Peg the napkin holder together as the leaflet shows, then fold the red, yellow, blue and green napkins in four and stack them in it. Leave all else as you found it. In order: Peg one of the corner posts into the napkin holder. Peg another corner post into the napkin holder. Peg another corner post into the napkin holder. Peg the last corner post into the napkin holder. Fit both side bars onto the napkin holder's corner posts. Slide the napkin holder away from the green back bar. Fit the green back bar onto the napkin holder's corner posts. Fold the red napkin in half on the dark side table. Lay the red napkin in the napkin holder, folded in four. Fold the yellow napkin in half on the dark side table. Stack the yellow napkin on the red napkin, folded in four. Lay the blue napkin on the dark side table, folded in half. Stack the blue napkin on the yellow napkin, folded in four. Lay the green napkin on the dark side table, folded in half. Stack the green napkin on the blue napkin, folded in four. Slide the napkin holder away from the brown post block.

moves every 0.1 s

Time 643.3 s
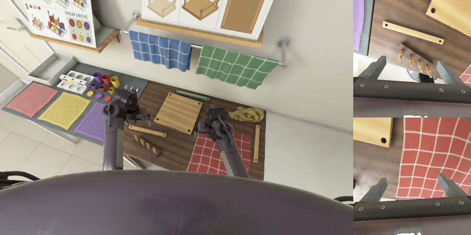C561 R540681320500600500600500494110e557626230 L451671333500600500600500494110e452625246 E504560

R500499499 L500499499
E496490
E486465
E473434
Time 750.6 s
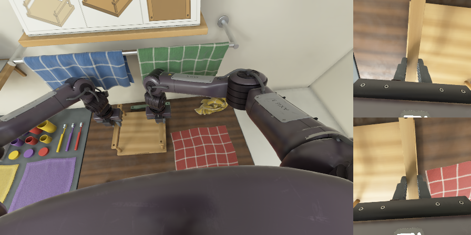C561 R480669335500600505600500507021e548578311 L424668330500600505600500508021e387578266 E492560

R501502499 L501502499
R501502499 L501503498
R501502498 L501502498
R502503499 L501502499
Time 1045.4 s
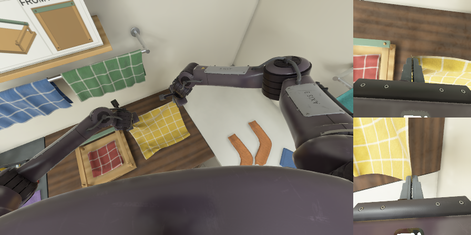C561 R497667368482592534457461581002e569569313 L437671336478588542589500546002e395602249 E492560

R499488502 L499492502
R499491502 L499494502
R500493501501500500500 L500496501
hold
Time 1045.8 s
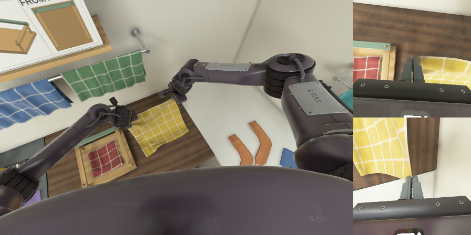C561 R496663370481592536457460581002e570567313 L436669337478588542589500547002e396602250 E492560

hold
L500499499
hold
hold
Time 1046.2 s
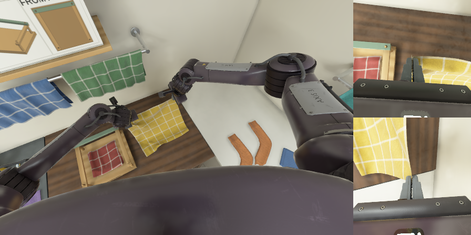C561 R496663370481591536457459581002e570567313 L436669338478588542589500546002e396602250 E492560

L501499499
hold
R501497498 L501497498
R501491496 L501491496
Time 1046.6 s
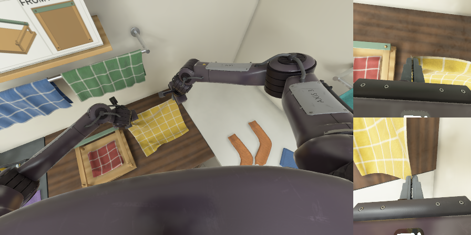C561 R496663369481591536457459581002e571567313 L436668337478588542589500546002e396602250 E492560

R502484494 L502484493501499501500e502501501
R503476490499500500500 L504475491
R504471489e508484501 L505470490502500501500
R505471489499500499500 L505470489502500502500e520518496
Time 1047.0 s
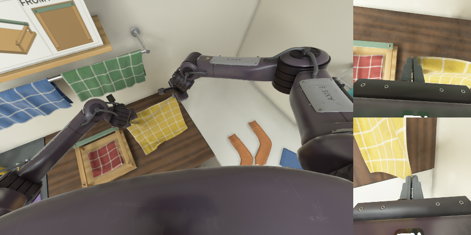C561 R497653366481592536457460581002e575562313 L437659334478587544588499547002e397605248 E492560

R505473489499500499500 L506470490502500502500e542534488
R504474490 L506473491502500501500e565546474
R504477490499500499500 L503477490e570540471
R505477488498500499500 L502477487501499502500e559525476
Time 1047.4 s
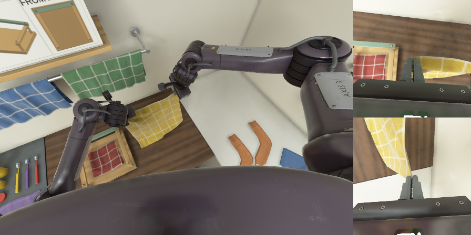C561 R499642362482592534457461581002e578557312 L439647331477586546589499546002e421621238 E492560

R506476485 L505475484502499503500e542513479
R508476482498500499500 L507475480502499502500e526507479
R510477478497500498500 L510477477502499502500e512502478
R512480475497500498500 L512480475502500502500e499500479
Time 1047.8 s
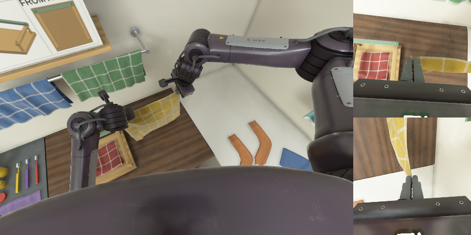C561 R502632355484594531456465583002e582552311 L442637323474584548588500547002e434625227 E492560

R512483474497500498500 L513483475502500501500e492499480
R513487474497500498500 L513486474502500501500e494498482
R514490473497500499500e513489494 L514490472e499498483
R515494471497500499500e513486493 L515494471e500498483
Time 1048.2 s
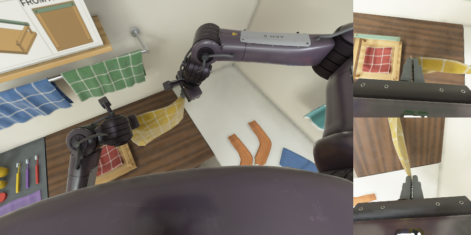C561 R508626344486595528456469584002e589547309 L448631312473582551588500547002e432624218 E492560

R516497470498500499500e513490493 L515498470e499498483
R516498469498500499500e512489492 L515499470e496497484
R515499469497500499500e512489492 L515500470e495496486
R513500473e510494493 L514500473e498497488
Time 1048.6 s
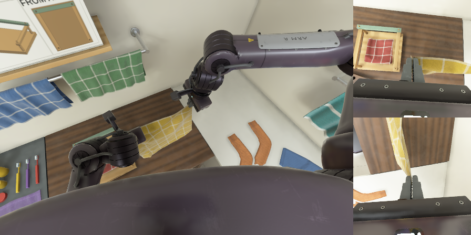C561 R515625331487596524455472585002e595542305 L455630299473582551588500547002e430623210 E492560

R510500480499500499500 L510501480500500500500e505499490
R506500488499499499500 L506500488e509500493
R502500495 Le507500497
hold
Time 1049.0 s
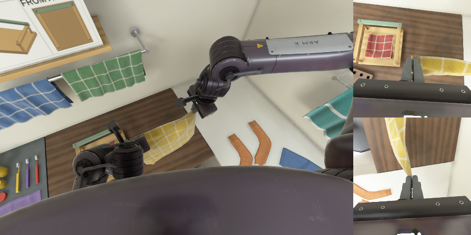C561 R518626325488597523454474585002e597542304 L458630294473582551588500547002e431622207 E492560

hold
hold
hold
hold
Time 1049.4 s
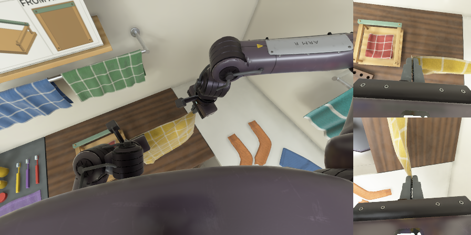C561 R518626325488597523454474585002e597542303 L458631293473582551588500547002e432622207 E492560

R499498498
hold
R499499498
hold
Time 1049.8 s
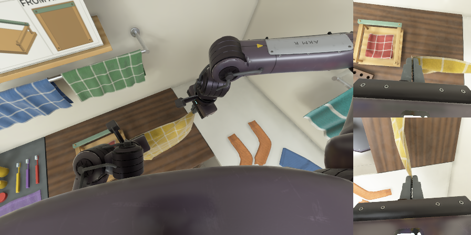C561 R518626325488597523455474585002e597542304 L458630293473582551588500547002e432622207 E492560

hold
hold
hold
hold
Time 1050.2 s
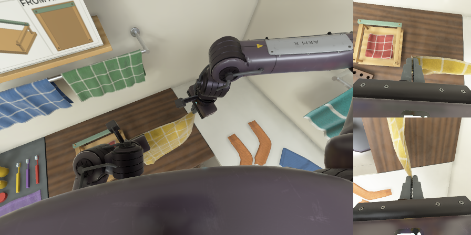C561 R518626325488597523454474585002e597542304 L458630293473582551588500547002e432622207 E492560

hold
hold
hold
hold
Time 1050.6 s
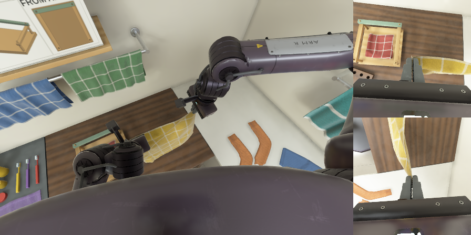C561 R518626325488597523454474585002e597542304 L458630293473582551588500547002e432622207 E492560

hold
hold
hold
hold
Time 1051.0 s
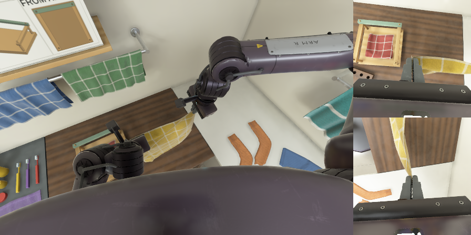C561 R518626325488597523454474585002e597542304 L458630293473582551588500547002e432622207 E492560

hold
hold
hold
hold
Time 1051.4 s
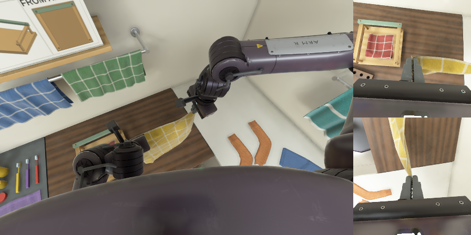C561 R518626325488597523454474585002e597542304 L458630293473582551588500547002e432622207 E492560

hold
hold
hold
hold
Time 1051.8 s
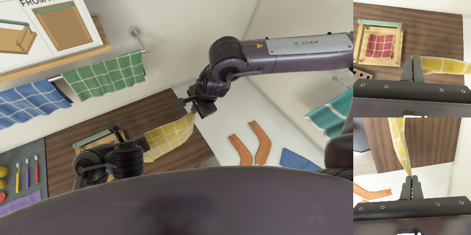C561 R518626325488597523454474585002e597542304 L458630293473582551588500547002e432622207 E492560

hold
R497496504 L497496504501500500500
R494493510501500500500 L494493510e497502509
R490489517502500501500 L491489516502500501500e494503514
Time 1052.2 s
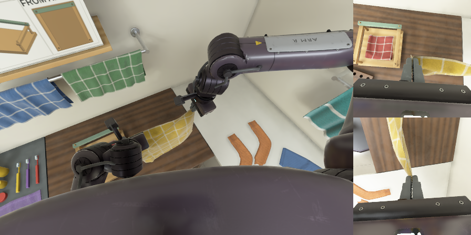C561 R517625327488596523454474585002e596541304 L457629295473582551588500547002e431622209 E492560

R487486521503500501500 L487486521503500502500
R487485523503500501500 L486485523503500501500
R487484523503500502500 L487485523503500501500
R487484522503500502500 L487484522503500502500
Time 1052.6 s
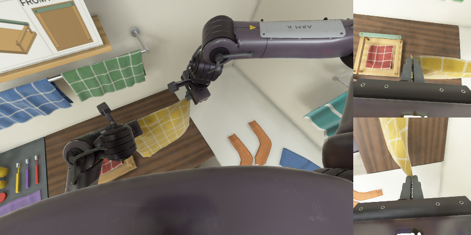C561 R512619336486595527455470584002e592539306 L452624304472579554588500547002e434624215 E492560

R488484522503500501500 L487484522503500502500
R488485522503500501500 L488485522503500501500
R487485523503500502500 L487485522503500501500e508502523
R486484523503500502500 L487484523503500502500e507501525
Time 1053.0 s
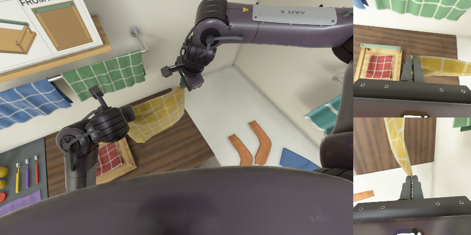C561 R506611348483594531456465583002e587537308 L446616316470576557588500547002e437625224 E492560

R487484523503500501500 L487484523503500502500e504500526
R487484523503500501500 L487484523503500501500
R487484522503500502500 L487485522503500501500
R487484522503500502500e485493504 L487485522503500502500
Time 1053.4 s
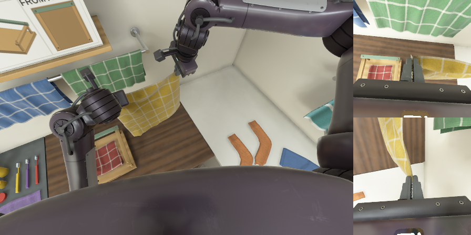C561 R500605358482592534457461581002e582534310 L440610327468573560588500547002e439625234 E492560

R488485521503500501500e483492504 L488485521503500502500
R491488516502500501500 L490488515503500501500
R494492509502500501500 L494492509
R498496503 L498495504
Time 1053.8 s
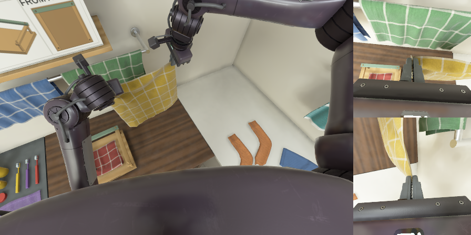C561 R496600366480591537457458580002e577532310 L436605334467571563589500547002e438623241 E492560

hold
hold
hold
hold
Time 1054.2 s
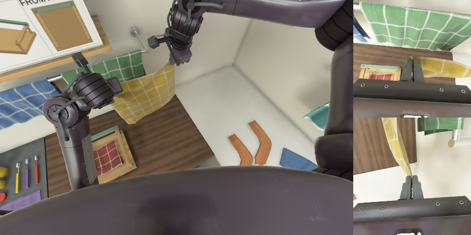C561 R496600366480590538457457580002e577532311 L436605335467571563588500547002e437623242 E492560

hold
hold
R500500499 L499500498
hold
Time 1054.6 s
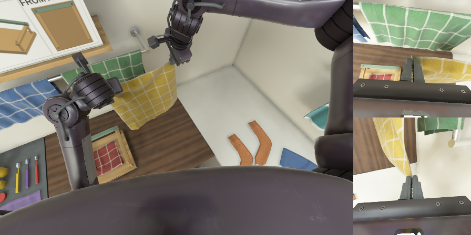C561 R496600367480590538457457580002e577532311 L436605335467571563589500547002e437623242 E492560

R500499499
hold
hold
R500501499 L500501499e500501504
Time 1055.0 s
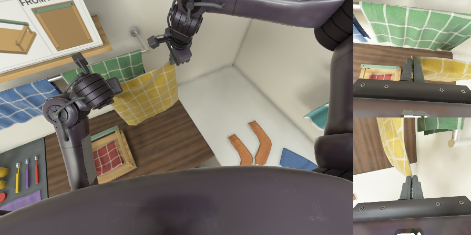C561 R496600367480590538457457580002e577532311 L436605335467571563589500547002e437623242 E492560

R500506499e497507501 L500505499e500506504
R501513498e498514501 L500512499e500513503
R500519498e498520501 L500520499e498518502
R500524499e498524501 L500525498e493520500
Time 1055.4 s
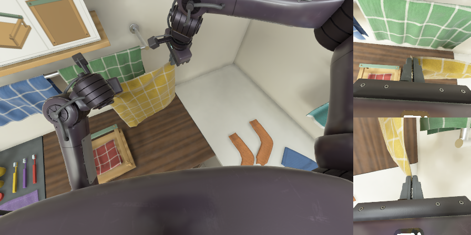C561 R496600367480590538457457580002e577532311 L435605335467571563589500547002e437623242 E492560

R500525499e498524502 L500525498e492520499
R500522499e498522501 L500521499e497519502
R501518498e498520501 L500519499e500519503
R501517498e498520501 L501517498e501519504
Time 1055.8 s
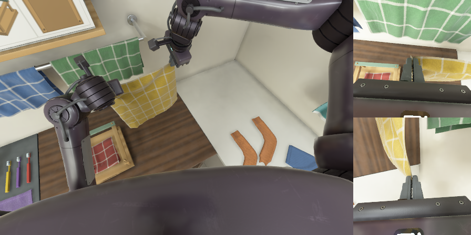C561 R496602367480590538457457580002e577534311 L436607335467571563588500547002e436624241 E492560

R501518498e498520501 L501518498e500519503
R500519499e497520501 L500519499e498519503
R500519499e497521501 L499519499e498519503
R500516499e498519501 L500516499e502519505
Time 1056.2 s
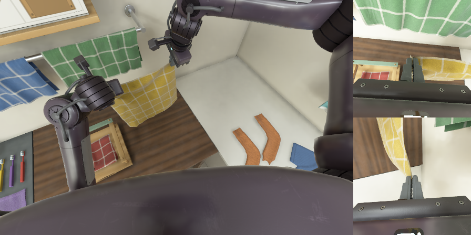C561 R496602367480590538457457580002e577534311 L435607335467571563588500547002e436625241 E492560

R500510499e498515500 L500510499e506517507
Le504508506
R501499498
R500499498500500500500
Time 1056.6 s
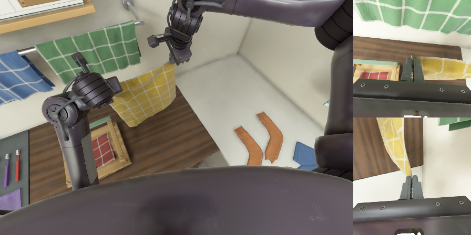C561 R496600367480590538457457580002e577531311 L435604335467571563588500547002e438623242 E492560

R500500498 L500500498
hold
R501500498 L501500498
R502503496 L502503496
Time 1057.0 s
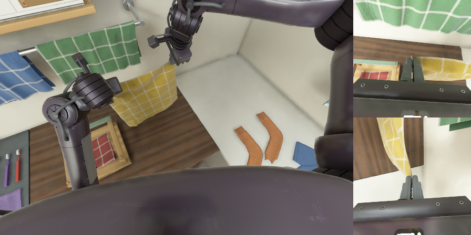C561 R496600367480591537457458580002e577532311 L436605335467571563589500547002e438623242 E492560

R504506492499500500500 L504506492499499500500
R506509488498500499500 L506509488498499499500
R508510485 L507510485497500498500
R508512484499500499500 L508512484497500498500
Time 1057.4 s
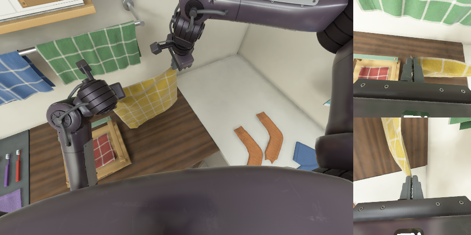C561 R498604362481591536457459581002e579533310 L438609330468573560588500547002e438624238 E492560

R508512485498500499500 L508512485497500499500
R508512485498500499500 L508512485497500499500
R508512485498500499500 L508513485497500498500
R508512484498500499500 L508512485497500499500
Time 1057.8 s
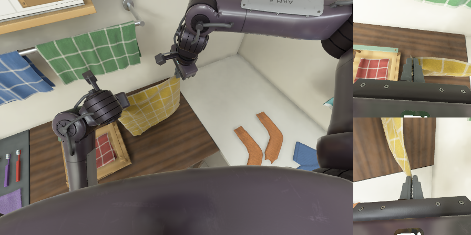C561 R502609356482593533457462582002e583536310 L441614324470576557588500547002e438625231 E492560

R509511483498500499500 L508511484497500499500e503501488
R509511484498500499500 L507511483497500498500e505501487
R508511484497500499500 L508511483497500498500e504500486
R508511484497500498500 L508511484497500498500e502500488
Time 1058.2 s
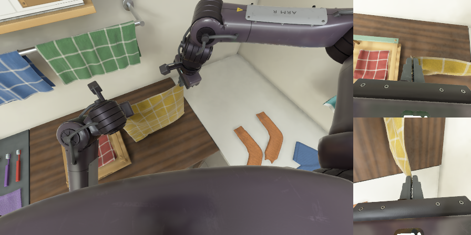C561 R505614351483594531456465583002e586538309 L444619318471579554588500547002e439625225 E492560

R508511483498500498500 L508511484497500498500e501499488
R507511484498500499500 L507512484496500498500e502499488
R507512484497500499500 L507513484496500498500e502499488
R508514485497500498500 L508514485496500498500e503499489
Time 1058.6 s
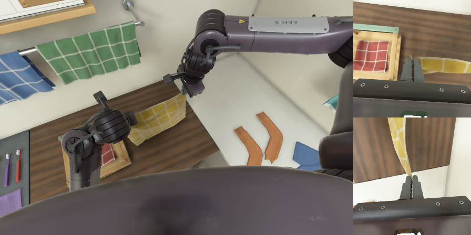C561 R509620343486595526456470584002e588540308 L448625311474583549588500547002e440625218 E492560

R507514486497500498500 L507514486496500498500e503499489
R506514486497500498500 L507514486495500498500
R506514485497500498500 L507515486495500497500
R507514486497500499500 L506515486496500497500
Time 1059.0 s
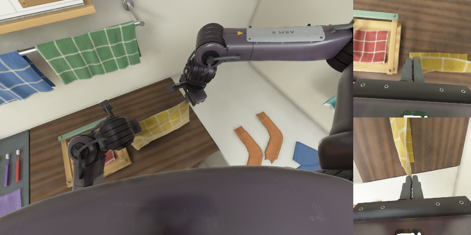C561 R511626338488597523455475586002e589542308 L451630306476586544588501547002e441624213 E492560

R507514486497500499500 L506514486496500498500
R507514486497500498500 L507514486495500498500
R507514486497500498500 L507514486495500497500
R507514486497500498500e501504500 L507514486496500497500
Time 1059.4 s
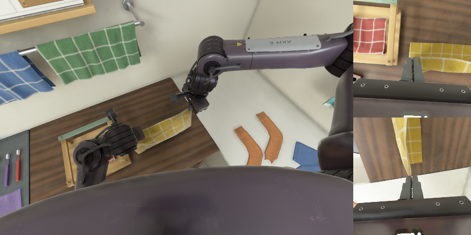C561 R515633332491598518455480587002e591545308 L455638300480591537588500547002e441623208 E492560

R506514485497500498500e501503500 L507514486496500498500e503497491
R506513486497499499500e501505500 L506514486495500498500e505498492
R507514486497500499500 L506514486495500497500e504499491
R507514486497500498500 L507515486496500497500e501498491
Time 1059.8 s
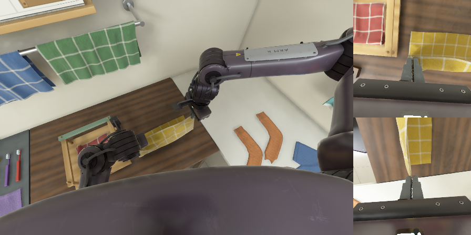C561 R518639326493599513454485588002e592548307 L457644294483594531588500547002e441622203 E492560

R507514486497500498500 L507515486496500498500
R506514486497500498500 L506514486495500498500
R506512487497500499500 L506512487495500497500
R504509490498500499500 L505509490
